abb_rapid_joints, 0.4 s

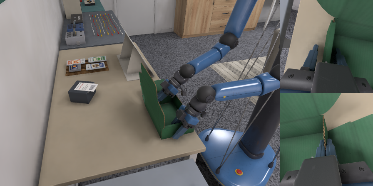R joints -20 10 70 -21 -35 29, 621 -67 837, 74 5 -67, 5 -100 -1, 7. L joints -7 11 74 -5 -52 11, 612 163 827, 55 0 -84, 3 -100 2, 43. Torso joints 762. Base. Camera 902 725 1492, -19 -79 -58, -97 25 -1
T_ROB_R: MoveAbsJ [-19.9,9.8,70.2,-20.9,-35.3,29.3], vmax, fine, tool0;
T_ROB_R: g_MoveTo 6.7;
T_ROB_L: MoveAbsJ [-7.2,10.8,73.9,-5.2,-52.0,11.3], vmax, fine, tool0;
T_ROB_L: g_MoveTo 42.5;
Set_torso [762.4];
Set_base [0.0,0.0,0.0];

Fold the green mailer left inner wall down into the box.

T_ROB_R: MoveAbsJ [-19.6,11.2,65.8,-22.0,-32.6,30.7], vmax, fine, tool0;
T_ROB_R: g_MoveTo 0.0;
T_ROB_L: MoveAbsJ [-10.4,11.1,72.9,-14.0,-51.0,16.3], vmax, fine, tool0;
Set_torso [761.2];
